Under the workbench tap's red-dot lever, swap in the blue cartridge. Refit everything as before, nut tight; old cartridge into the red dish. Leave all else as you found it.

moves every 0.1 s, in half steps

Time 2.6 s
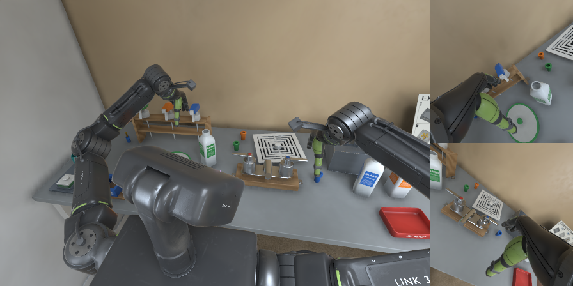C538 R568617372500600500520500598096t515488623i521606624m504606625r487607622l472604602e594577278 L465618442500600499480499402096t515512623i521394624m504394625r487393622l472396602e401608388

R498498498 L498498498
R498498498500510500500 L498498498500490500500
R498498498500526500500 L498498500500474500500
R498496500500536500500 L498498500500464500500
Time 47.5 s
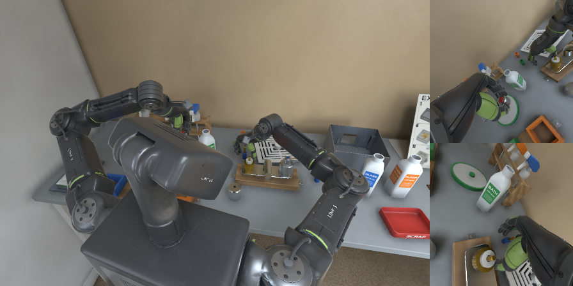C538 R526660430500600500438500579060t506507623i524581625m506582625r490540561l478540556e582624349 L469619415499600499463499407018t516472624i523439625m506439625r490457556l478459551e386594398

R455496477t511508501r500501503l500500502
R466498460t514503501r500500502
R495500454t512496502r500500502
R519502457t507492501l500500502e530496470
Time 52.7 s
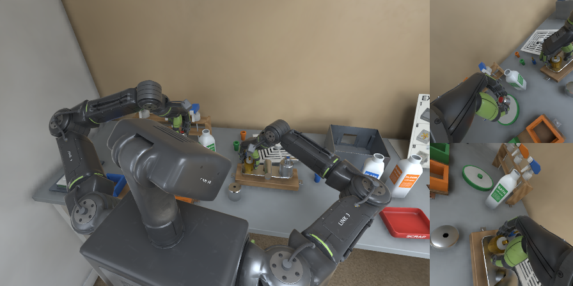C538 R530659417500600500439500579044t515512625i524570626m506572626r490540566l479539560e590623340 L468619415500600500463500407017t515471624i524439625m506439625r490457556l478459551e386594398

Rt500509499i499495498m500497498r500501498l500500499
Rt501515498i499492498m500494498r500500497l500500497
Rt501516498i499490498m500493498r500500497l501500497
Rt501513498m500493498r500500497
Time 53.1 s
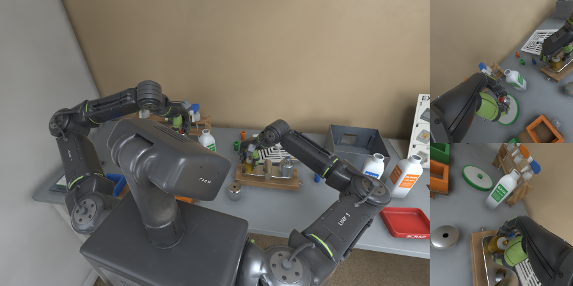C538 R530659417500600500439500579036t515519624i524569625m506570625r490540563l479539557e590623340 L468619415500600500463500407017t515471624i524439625m506439625r490457556l478459551e386594398

R502498496500498500500t501515497i499488497m500490497r500500497l501501497
R502496496500488500500r500500497
R502494496500478500500r500500497l500500498
R502488496500472500500r500500497l500500498
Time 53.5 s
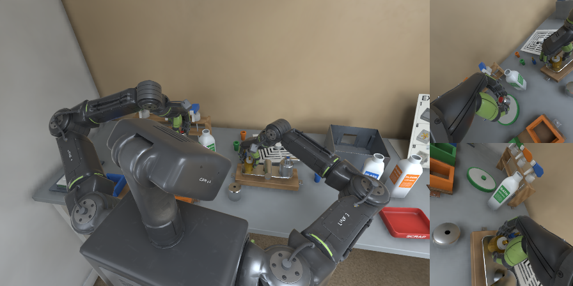C538 R530659417500600500434500575035t515519624i525568626m507570625r490540560l479540554e590623340 L468619415500600500463500407017t515471624i524439625m506439625r490457556l478459551e386594398

R502486498500474500500
R502490498500484500500
R500494498i498490498m499492498r499501499l500501498
R500496498500498500500
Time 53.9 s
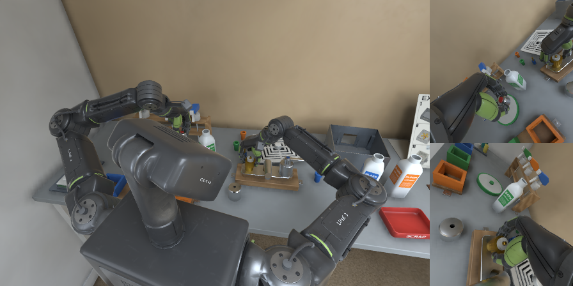C538 R530658417500600500424500565035t515518624i525567625m507569625r491540558l479540553e589624341 L469619415500600500463500407017t515471624i524439625m506439625r490457556l478459551e386594398

hold
Rr500501499l500501499
R500496498
R500484498
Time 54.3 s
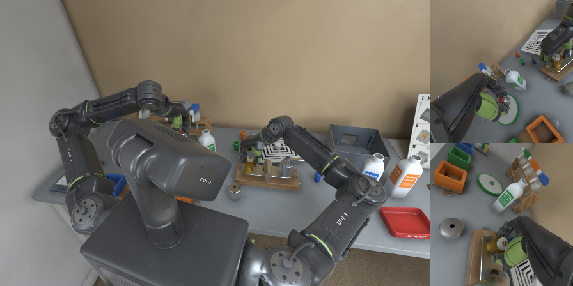C538 R530657417500600500423500564035t515518624i524567626m506569625r490541557l478542551e589624342 L469619415500600500463500407017t515471624i524439625m506439625r490457556l478459551e386594398

R500470498t502517497r500502499
R500450498
R498438498e494466508
R492440496500502500500e494464508
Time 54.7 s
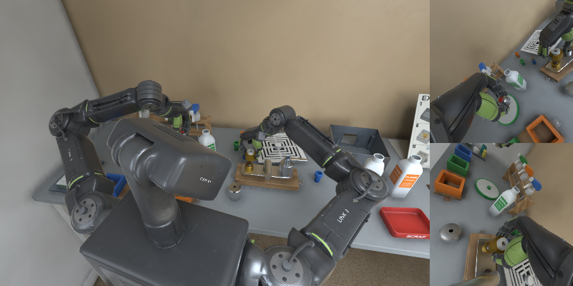C538 R530646417500600500423500564035t515518624i524567626m506569625r490543556l478542551e588619342 L469619415500600500463500407017t515471624i524439625m506439625r490457556l478459551e386594398

R482456493500504500500
R465486490500506500500
R447506487500508500500 Lt503483495m499508497
R433532482500510500500
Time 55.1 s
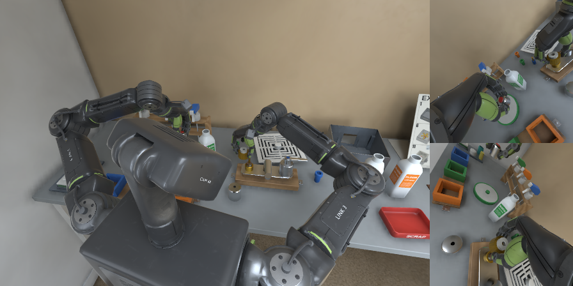C538 R521645415500600500427500568035t515518624i524567626m506569625r490543556l478542551e586616344 L469619415500600500463500407017t516472624i524439626m506439625r490457556l478459551e386594398

R423548477502510500500
R423558477502510500500
R423562479500512502500
R427564479500512502500e474520524
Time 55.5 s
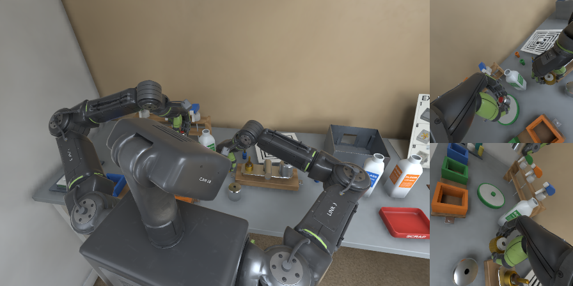C538 R504658411500600499433500574035t515518624i524567626m506569625r490543556l478542551e582620349 L468619415500600500463500407017t516472624i524439626m505439625r490457556l478459551e386594398

R431568480502510500500
R447566485502510500500
R463562488500508500500 Lt501483495
R481548491500506500500
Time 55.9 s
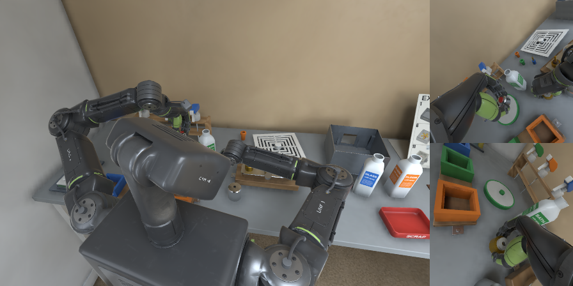C538 R494671409500600500438500578035t515518624i524567626m506569625r490543556l478542551e576626354 L468619415500600500463500407017t516472624i524439626m505439625r490457556l478459551e386594398

R494532496t500513498i499492498m500494498
R500514498t500504499i500497499m500498499
R502504498t500499500i500501500m500501500
Rt500497500i500504500m500503500
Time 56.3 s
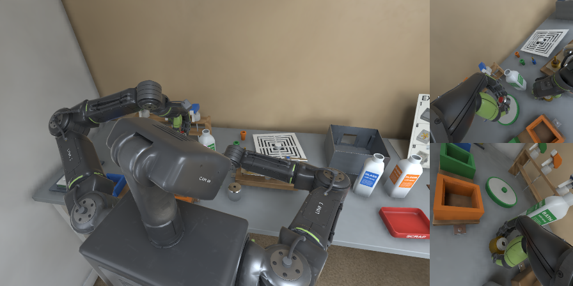C538 R493676408500600500439500579038t515516624i524568626m506570625r490543556l478542551e576629354 L468619415500600500463500407017t516472624i524439626m505439625r490457556l478459551e386594398

Rt500496500i500505500m500505500
Rt500490500i499515499m500513500r500498504l500499504
Rt500494500i499512500m500510500r500499504l500499503
Rt500499500r500498507l501498505 Lt500483495
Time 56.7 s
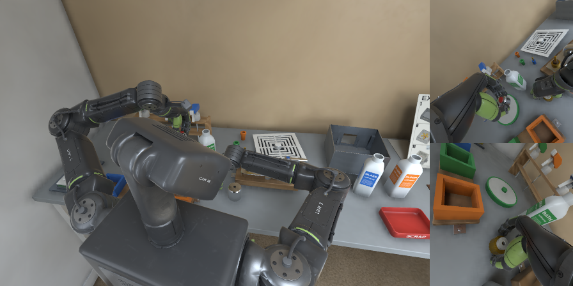C538 R493676408500600500439500579058t515508624i524582626m506582625r490542559l478541554e576629354 L468619415500600500463500407017t516472624i524439626m505439625r490457556l478459551e386594398

Rt500503500l500500503
Rr500500503l500500503
Rr500500502l500500502
Rr500500502
Rl500500501
Rr500500501l500500501
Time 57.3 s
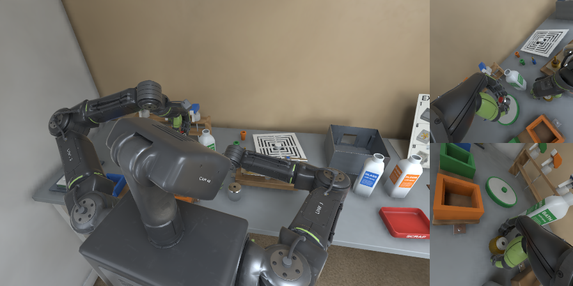C538 R493676408500600500439500579056t515511624i523583626m506582625r490541565l478540558e576629354 L468619415500600500463500407017t515471624i524439625m505439625r490457556l478459551e386594398

hold
R500496498
R500484498l501499501
R502468498t500506500i500495499m500494500
R504448498t500512500i500489499m500488500
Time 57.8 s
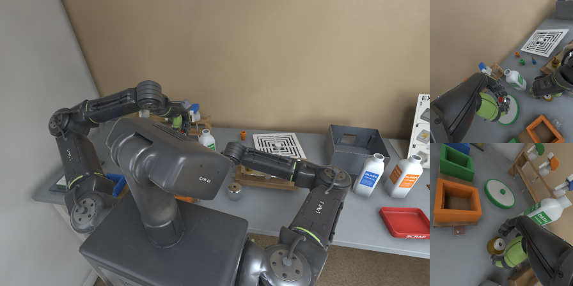C538 R494672408500600500439500579050t515514624i523579625m506578625r490541566l479539559e576627354 L468619415500600500463500407017t515471624i524439625m505439625r490457556l478459551e386594398

R510434501t500507500i500492500m500493500e504458500
R532426506t500504500i500499500m500499500
R553424511t500502500i500497500m500497500
R573432515t500503500i500496500
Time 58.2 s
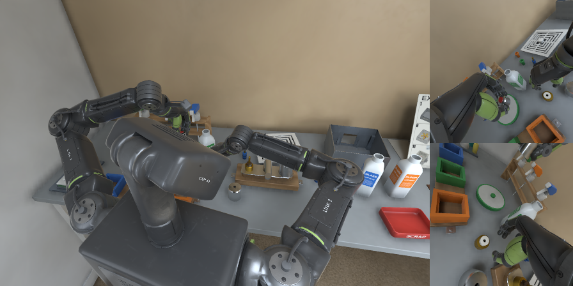C538 R500658410500600500439500579038t515521624i523574625m506573625r490541566l479539559e579619352 L468619415500600500463500407017t515471624i524439625m505439625r490457556l478459551e386594398

R585442517t500503500m500497500
R591452522t500503500i500499500m500499500
R591460522t500501500i500499500
R583472517t500503500i500498500m500498500
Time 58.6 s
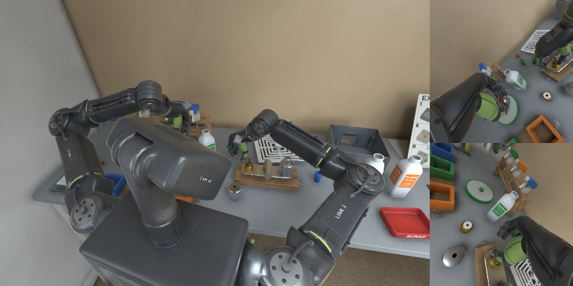C538 R521647415500600500438500579031t515524624i523570625m506570625r490541566l479539559e586616344 L469619415500600500463500407017t515471624i524439625m505439625r490457556l478459551e386594398

R573484515t499500500i500499500m501500500
R551506511t500499500m500501500
R528526506t500499500i500501500m500501500
R510546501e506518492
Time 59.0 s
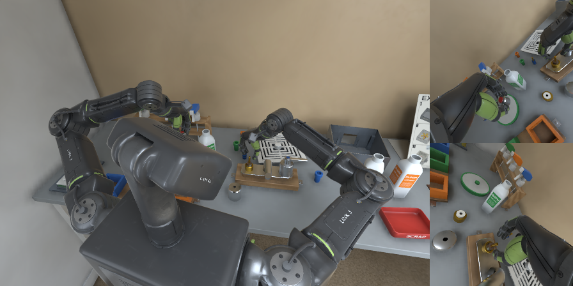C538 R530650417500600500438500579031t515524624i523570625m506570625r490541566l479539559e589618341 L469619415500600500463500407017t515471624i524439625m505439625r490457556l478459551e386594398

R502558498500500500500e504520494
R500550496
R500534496
R500516498
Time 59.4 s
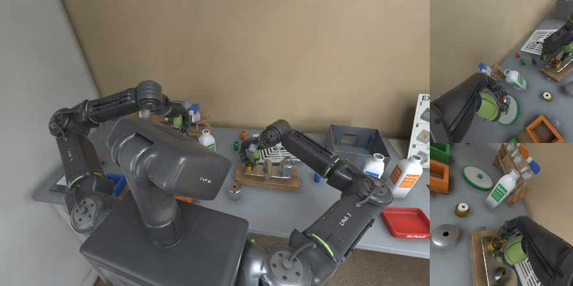C538 R530659417500600500438500579031t515524624i523570625m506570625r490541566l479539559e590622339 L469619415500600500463500407017t515471624i524439625m505439625r490457556l478459551e386594398

hold
hold
Rt500505500i500496500m500495500
Li498510497m500509496
R500500498i500496500m500495500
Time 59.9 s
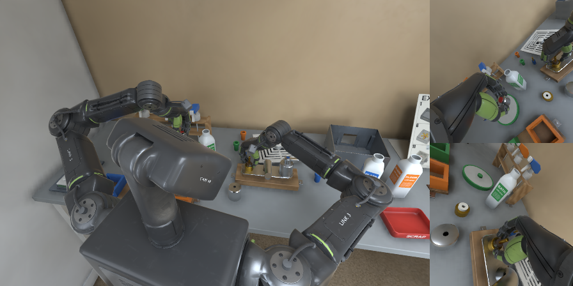C538 R530660417500600500438500579024t515527624i523567625m506566625r490541566l479539559e590622339 L469619415500600500463500407017t515472624i524439626m505439625r490457556l478459551e386594398

Rt500504500i500496500m500495500
Ri500496500m500499500
Rt500503500i500496500m500500499
R500500496t500504500i500495500
